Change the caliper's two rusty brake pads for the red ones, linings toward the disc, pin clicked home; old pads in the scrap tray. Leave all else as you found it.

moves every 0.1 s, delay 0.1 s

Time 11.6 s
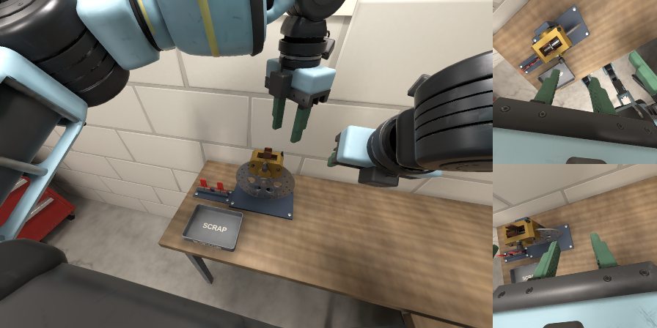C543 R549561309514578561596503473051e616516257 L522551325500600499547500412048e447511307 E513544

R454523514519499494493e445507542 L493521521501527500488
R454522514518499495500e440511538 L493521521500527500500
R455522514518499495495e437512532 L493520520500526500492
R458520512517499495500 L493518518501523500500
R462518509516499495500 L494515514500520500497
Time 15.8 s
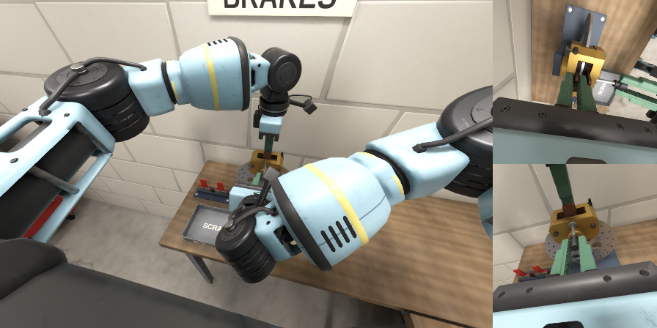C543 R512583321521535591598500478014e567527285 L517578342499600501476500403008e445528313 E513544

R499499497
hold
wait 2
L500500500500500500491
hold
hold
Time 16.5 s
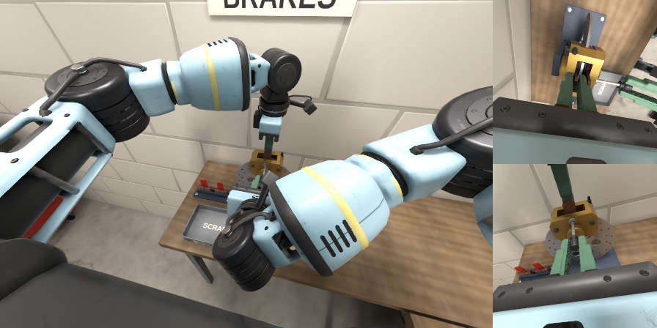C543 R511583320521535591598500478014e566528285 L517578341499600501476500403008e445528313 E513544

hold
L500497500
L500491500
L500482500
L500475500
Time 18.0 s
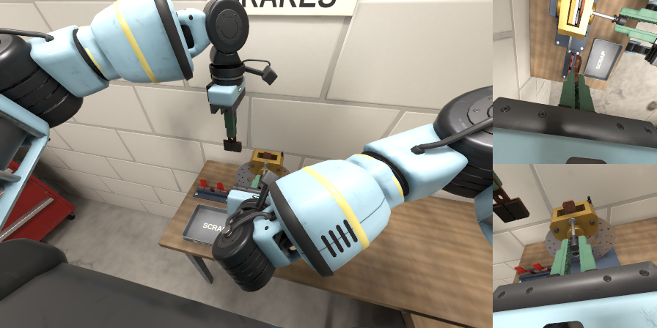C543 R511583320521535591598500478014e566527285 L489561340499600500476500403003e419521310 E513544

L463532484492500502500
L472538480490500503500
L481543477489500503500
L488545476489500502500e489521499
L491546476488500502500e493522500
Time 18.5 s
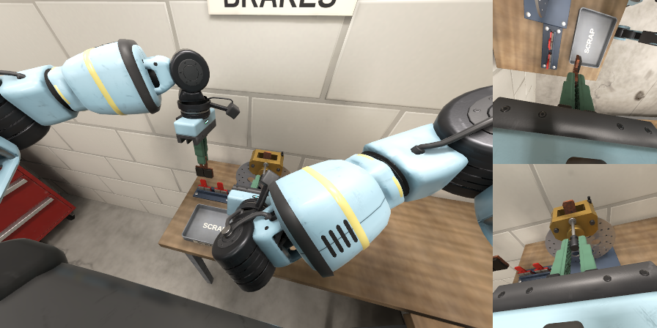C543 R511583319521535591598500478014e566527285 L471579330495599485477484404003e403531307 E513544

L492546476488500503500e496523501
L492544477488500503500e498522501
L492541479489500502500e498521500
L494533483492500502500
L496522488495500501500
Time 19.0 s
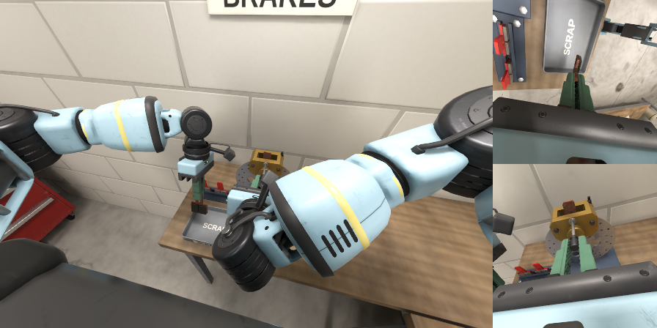C543 R511583319521535591598500478014e566527285 L466603318491593464478463410003e400543307 E513544

L498511494497500500500
L499504498
hold
hold
hold
L500504498
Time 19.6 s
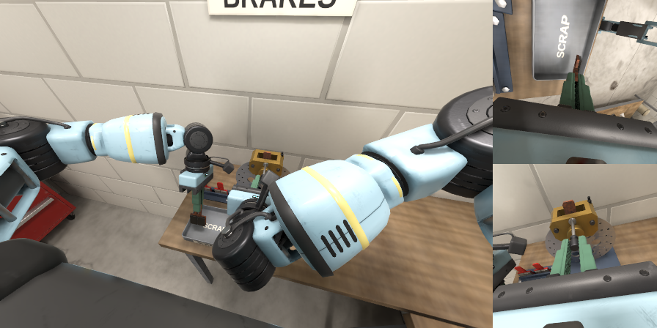C543 R511583320521535591598500478014e566528285 L465610315490591459478458412003e400547307 E513544

L499510496
L498517493
L498522491500500501500
L499520492
L500513495
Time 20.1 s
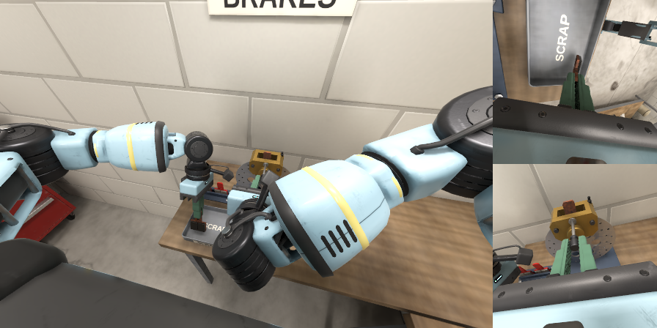C543 R511583320521535591598500478014e566528285 L464617312490591459478458412003e400550307 E513544

L500506498
hold
hold
hold
L500500500500500500519
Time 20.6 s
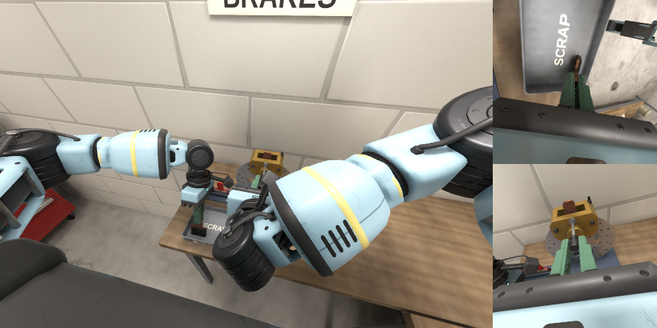C543 R511583320521535591598500478014e566527285 L464621311489591459478458412003e400552307 E513544

hold
hold
hold
L500496501
L501491504
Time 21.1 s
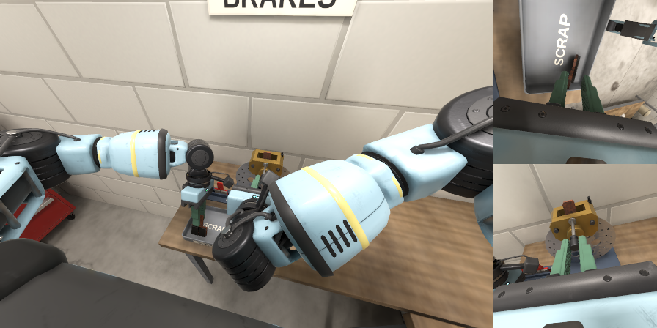C543 R511583320521535591598500478014e566527285 L464620311489591459479458412022e400552307 E513544

L503485512502500499500e502489502
L507481521505500498500
L513481533511500498497
L518485544517500497500
L520488550520500495500e514489506
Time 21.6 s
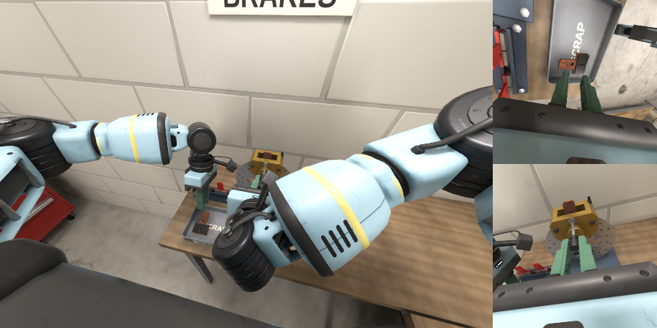C543 R511583319521535591598500478014e566527285 L468612322492595470477469408019e402547308 E513544

L520489551520500495500e512489505
L516495543517500496500e510494504
L511506529512500497500
L506515516507500498500
L503522506
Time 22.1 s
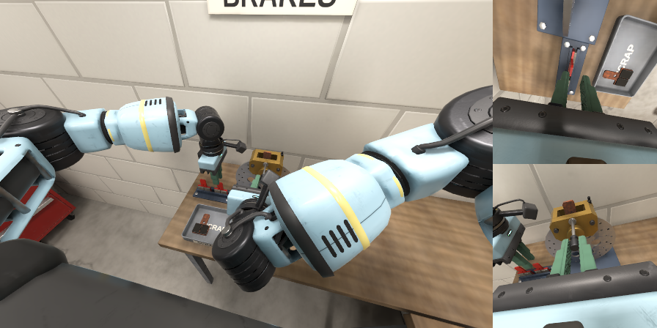C543 R511582319521535591598500478014e566527285 L477610343499600499476499403019e408543311 E513544

L501521501
L499518499
L499511500
L500505500
L500501500
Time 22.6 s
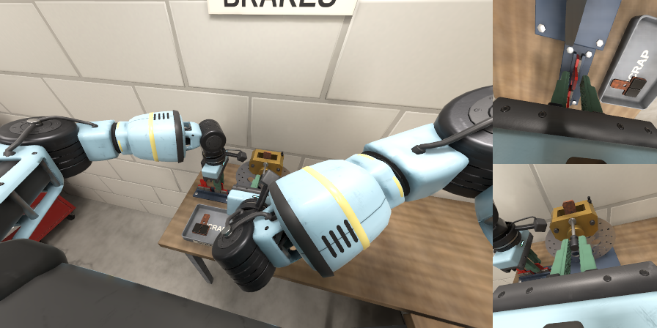C543 R511582319521535591598500478014e566527285 L477619344500600500476500403019e409548311 E513544

hold
hold
L500500500500500500481
hold
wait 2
L500497500
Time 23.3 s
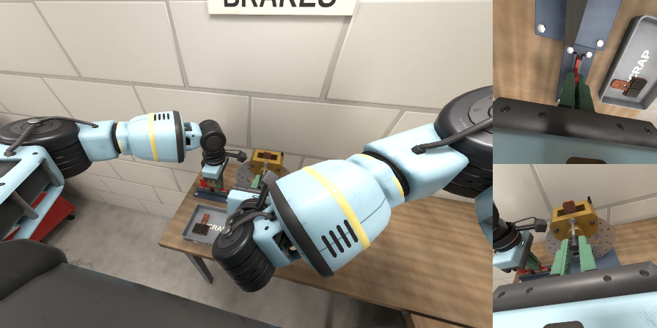C543 R511582319521535591598500478014e566527285 L477619344500600500476500403003e409548311 E513544

L500491500
L500481500
L499472501e497484499
L498463502e498479499
L496454503
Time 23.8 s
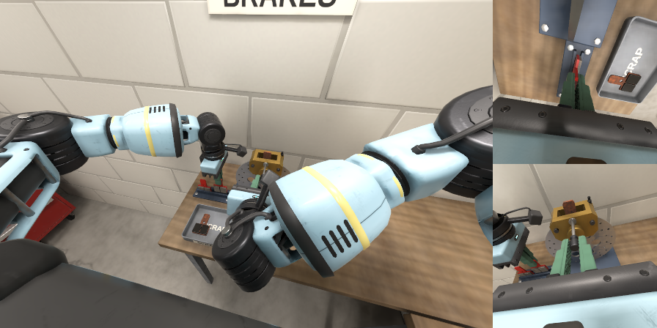C543 R511582319521535591598500478014e566527285 L477612344500600500476500403003e408545311 E513544

L495450504
L494448504
L494448505e498476496
L494448505e500475496
L497448504500500501500e504476497
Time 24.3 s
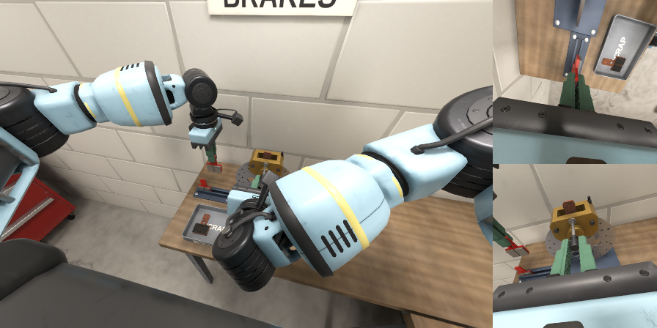C543 R511583320521535591598500478014e566527285 L474586346500600500476500403003e406533309 E513544

L502449503e510477498
L513454501e517478500
L528462499
L541476496
L548491494
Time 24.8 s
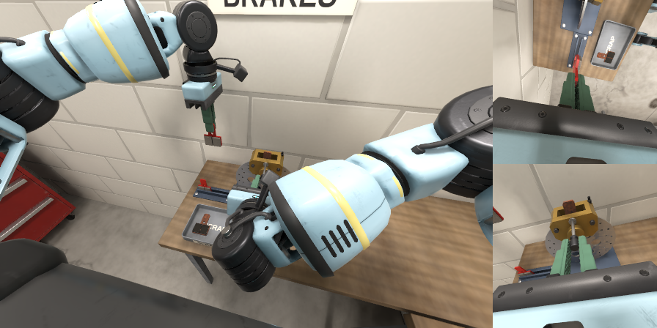C543 R511582319521535591597500478014e567527285 L479560347499600500476500403003e414521309 E513544

L550503493e540496505
L551509492
L548511492
L544511492
L536508494
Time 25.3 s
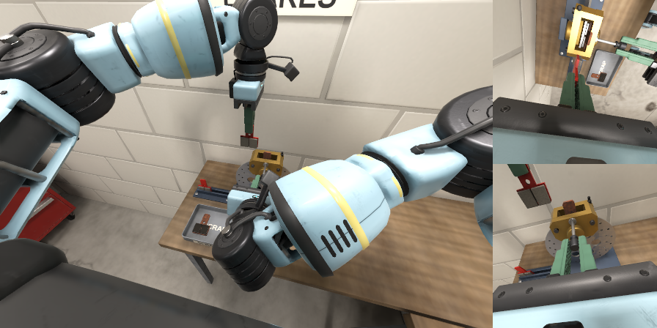C543 R511583320521535591598500478014e566528285 L506561343499600500476499403003e437520312 E513544

L524505496
L512503498
L504501499
hold
hold
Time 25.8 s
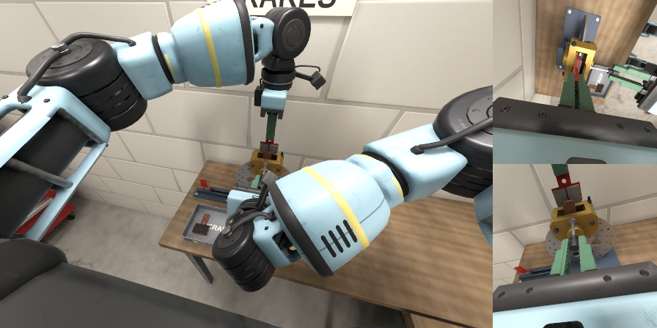C543 R511583320521535591598500478014e566527285 L517563341499600500476500403003e447521311 E513544

L499505501e497498499
L499511501501500499500e495501501
L499511502
L499510502
L501509501
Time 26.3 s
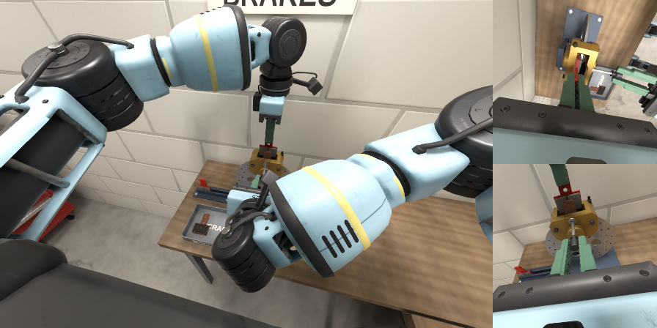C543 R511582319521535591598500478014e567527285 L517567341500600501476500403003e446522312 E513544

L501512501
L500514501
L499515500
L499514500
L500512500
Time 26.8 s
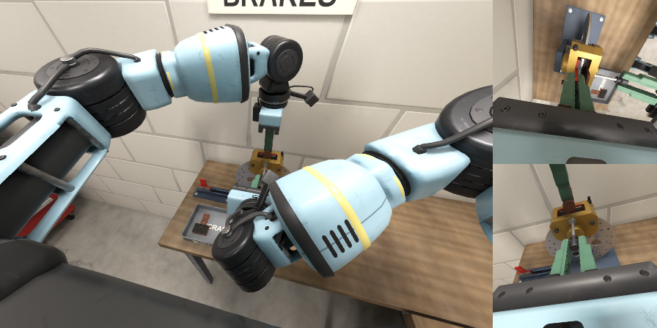C543 R511582319521535591598500478014e567527285 L517574341500600501476501403003e445525313 E513544

L500509500
L500506500
L500503500
hold
hold
L500500500500500500510
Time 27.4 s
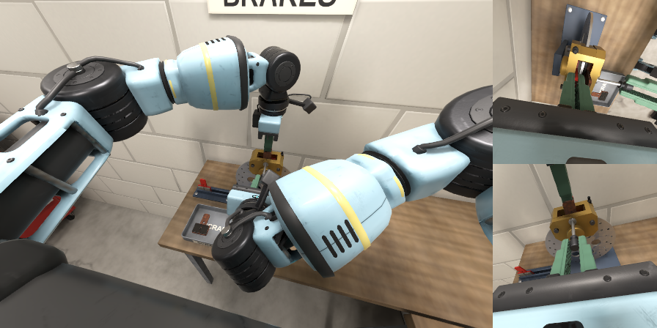C543 R511582319521535591598500478014e566527285 L517577341500600501476501403003e445528313 E513544

L500500500500500500506
hold
hold
L500497500
L501490500500500501500
L502485500
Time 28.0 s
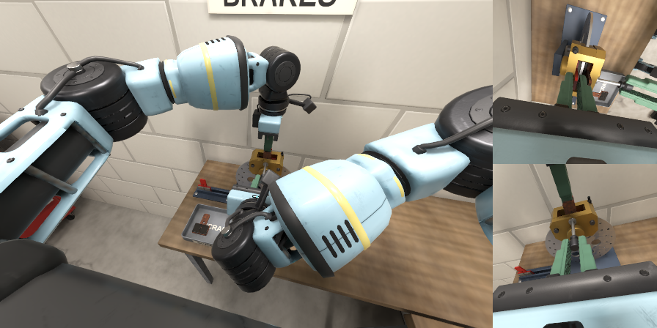C543 R511582319521535591598500478014e566527285 L517577341500600501476501403009e445527313 E513544

L501484499
L500487497
L498490493e497490499
L497495490
L497500489
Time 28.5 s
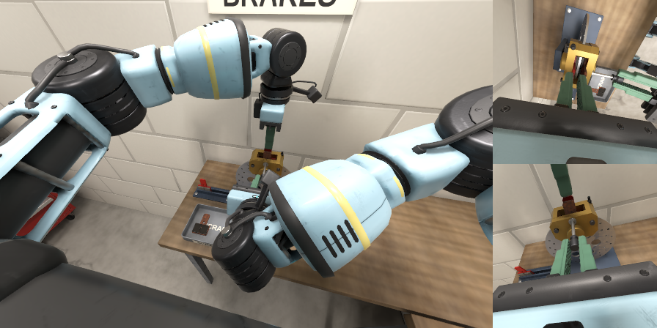C543 R511582319521535591598500478014e566527285 L517570340499600501476500403009e445523312 E513544

L498508491
L499512496
L500514499
L500514500
L500512500
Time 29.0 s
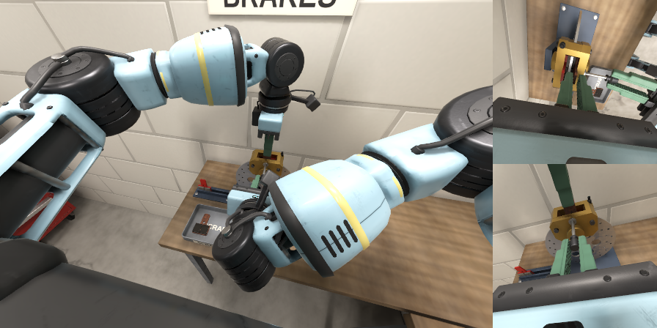C543 R511583319521535591598500478014e566527285 L516574337499600501476501403009e443525313 E513544

L500508500
hold
L500501500
hold
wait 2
L500500501500500500491
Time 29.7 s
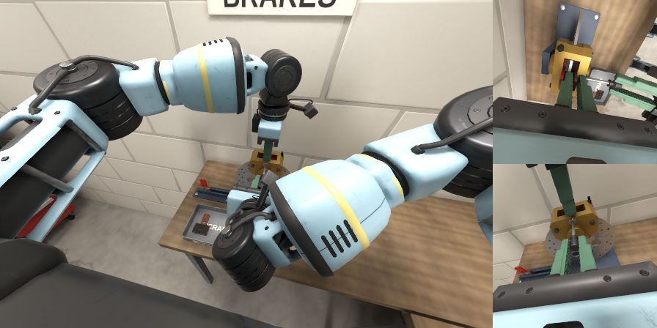C543 R511582319521535591598500478014e566527285 L516578336499600501476501403009e443527313 E513544

hold
L500500500
hold
L500496500
L500489500
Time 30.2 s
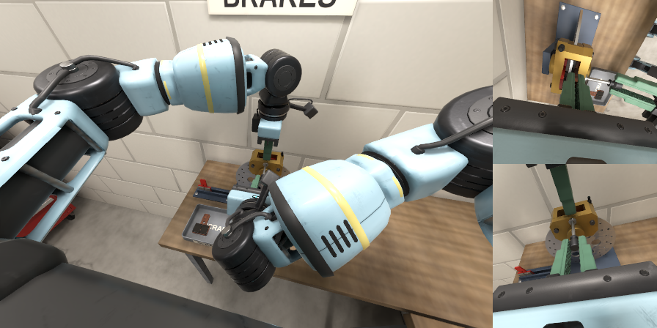C543 R511583319521535591598500478014e566527285 L516578337499600501476500403003e443527313 E513544

L500481500
L500475500
L499468500e500482494
L495463499
L482470498500499500500
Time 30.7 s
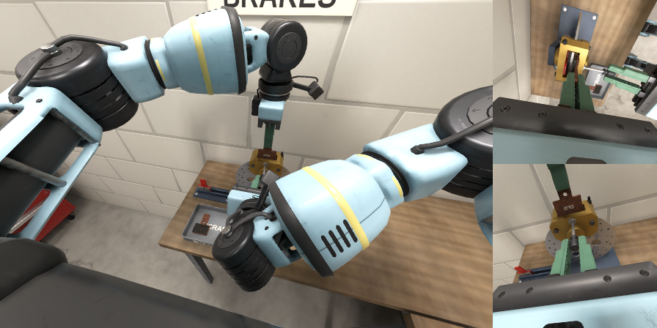C543 R511583320521535591598500478014e566528285 L515565337499600501476501403003e443522312 E513544

L464487498
L451498498
L446504497e448502496
L446508495499500500500e449503493
L448512493497500501500
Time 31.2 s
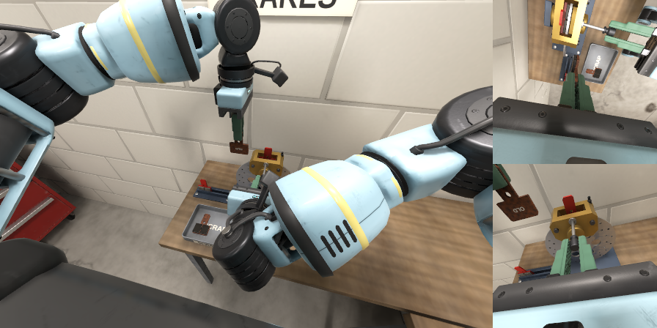C543 R512583320521535591598500478014e566528285 L493561336500600501477501403003e424519311 E513544

L452521490494500502500
L459531486492500502500
L468540483490500502500
L478546480488500503500e482523497
L486549478486500503500e491523500
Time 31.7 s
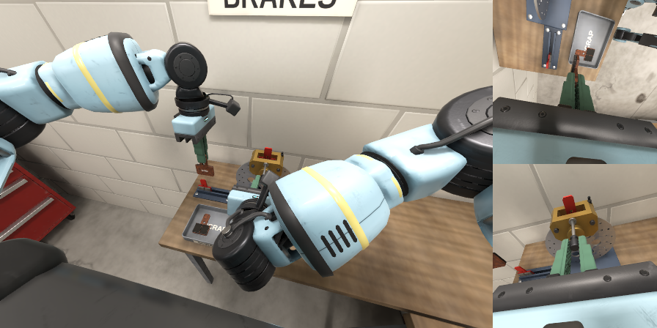C543 R511583320521535591598500478014e566528285 L471576329497599488477487403003e403528307 E513544

L490550478486500503500e497523502
L492548479487500503500
L493546480488500503500
L494538484490500502500
L496525489493500501500
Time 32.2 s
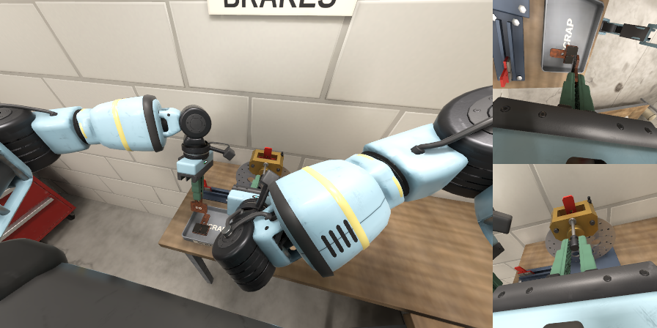C543 R511583320521535591598500478014e566527285 L466602317491593464479463410003e400541307 E513544

L498512494496500501500
L499504498
hold
hold
L499504498
L499510496
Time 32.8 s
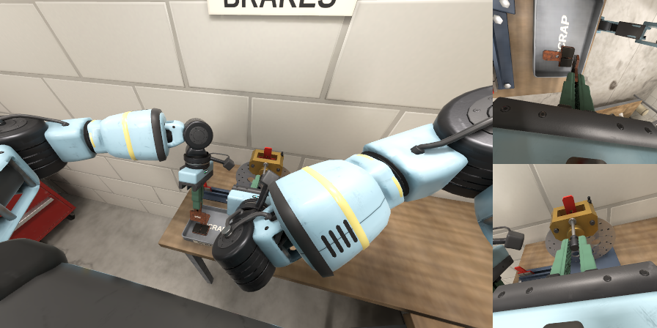C543 R511583320521535591598500478014e566527285 L465607315490591459479458412003e400546307 E513544

L498517492
L498521490e498506499
L498519491
L498512495
L499506497
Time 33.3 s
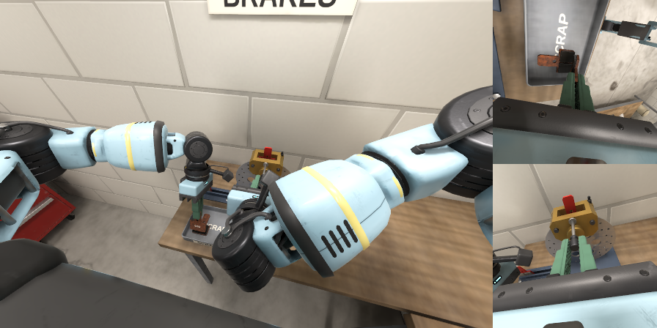C543 R511582319521535591598500478014e566527285 L464616311490591459479458412003e399549307 E513544

hold
hold
hold
L500500500500501500519
hold
hold
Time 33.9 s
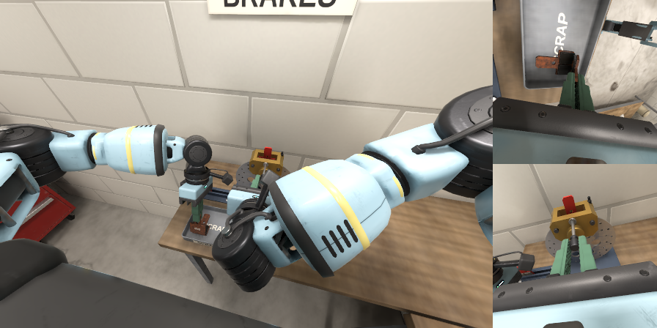C543 R511582319521535591598500478014e566527285 L464617311490591459479458412009e399549307 E513544

hold
L500496502
L501490505
L501485512502500499500
L501483523505500499500
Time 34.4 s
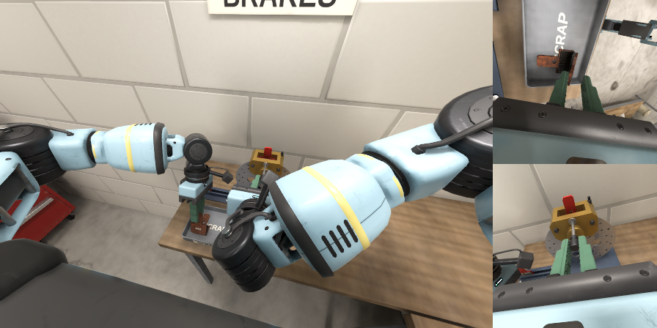C543 R511582319521535591598500478014e566527285 L464615312489591459478458412022e399549307 E513544

L498484536511500498497
L495489549516500496500e496488498
L494492556520500495496e495489497
L494494556520500495500e495493497
L495499547517500496500
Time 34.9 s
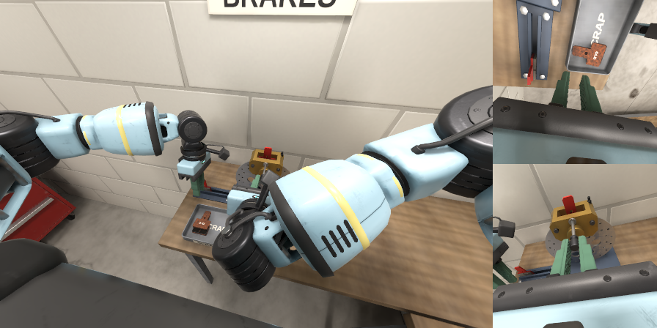C543 R511583320521535591598500478014e566527285 L463608333495598481477480405018e398544306 E513544

L496508532512500497500
L498516518507500499500
L499521507503500500500
L500521501
L501518499
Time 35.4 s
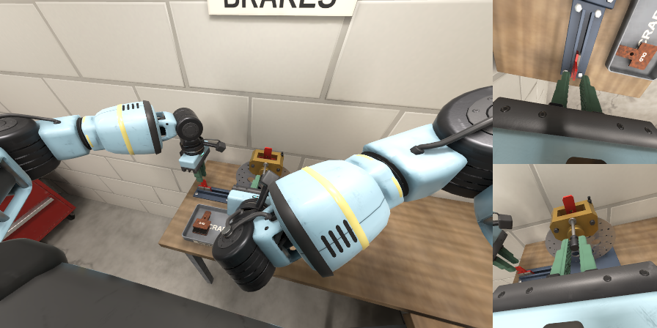C543 R511583320521535591598500478014e566528285 L461614348499600499476499403018e398546306 E513544

L500512500
L500506500
hold
hold
L500500500500500500482
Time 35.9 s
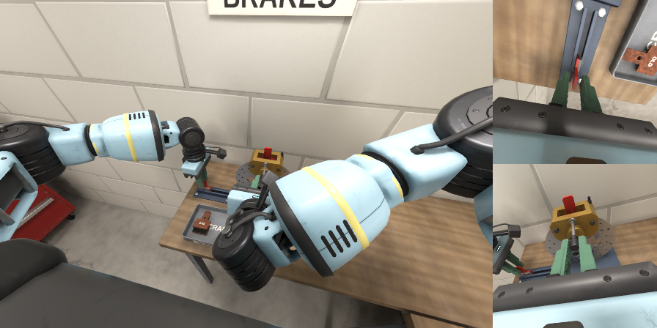C543 R511583320521535591598500478014e566527285 L461619348500600500476500403018e398549306 E513544

hold
hold
hold
L500499500
L500493500
L500484500500498500500
